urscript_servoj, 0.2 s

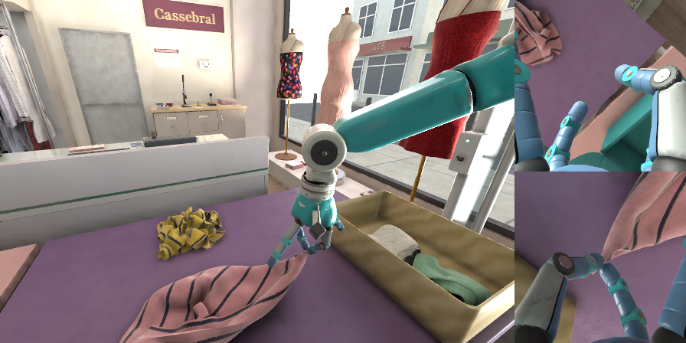R joints 63 56 -87 95 77 -62 46, 445 -289 906, 1 1 -100, 99 15 1, 0, tips 0 -5 122, 96 0 108, 0 8 122, -96 0 108. L joints 38 77 -40 139 89 -75 56, 301 243 1080, 1 -33 -94, -99 16 -7, 40, tips 0 27 123, 90 0 114, 0 -27 123, -92 0 112. Torso joints 590. Base. Head -25 22. Camera 160 -39 1221, 84 -39 -38, -42 -91 0
servoj([1.0936, 0.9815, -1.5239, 1.6565, 1.3428, -1.0888, 0.8044]) # right
rq_move(255) # right
set_thumb([0.000, -0.005, 0.122]) # right
set_index([0.096, 0.000, 0.108]) # right
set_middle([0.000, 0.008, 0.122]) # right
set_ring([-0.096, 0.000, 0.108]) # right
servoj([0.6621, 1.3425, -0.6945, 2.4183, 1.5609, -1.3081, 0.9838]) # left
rq_move(174) # left
set_thumb([0.000, 0.027, 0.123]) # left
set_index([0.090, 0.000, 0.114]) # left
set_middle([0.000, -0.027, 0.123]) # left
set_ring([-0.092, 0.000, 0.112]) # left
set_torso([0.590])
set_base([0.000, 0.000, 0.0000])
set_head([-0.4351, 0.3854])

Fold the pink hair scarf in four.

servoj([1.0644, 0.9825, -1.5261, 1.6025, 1.3638, -1.0707, 0.7387]) # right
set_thumb([0.000, 0.002, 0.117]) # right
set_index([0.097, 0.000, 0.109]) # right
set_middle([0.000, -0.002, 0.117]) # right
set_ring([-0.097, 0.000, 0.108]) # right
servoj([0.6614, 1.3432, -0.6944, 2.4184, 1.5606, -1.3075, 0.9829]) # left
set_index([0.094, 0.000, 0.110]) # left
set_middle([0.000, -0.026, 0.123]) # left
set_ring([-0.096, 0.000, 0.109]) # left
set_base([0.000, 0.000, -0.0001])
